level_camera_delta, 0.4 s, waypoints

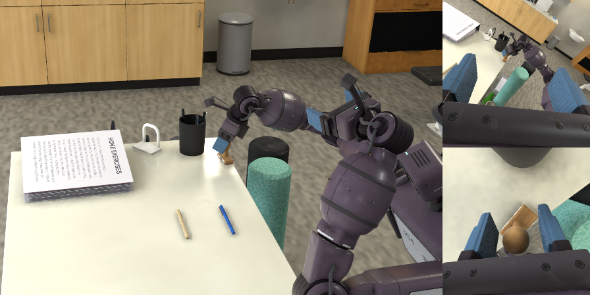R 43 894 1799, -38 92 12, 29 0 96, 54. L 259 529 1263, -51 7 86, 82 -28 51, 94. Camera 950, 2 45 89, 100 -4 0

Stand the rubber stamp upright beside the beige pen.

R500500500500500500460 L500500500
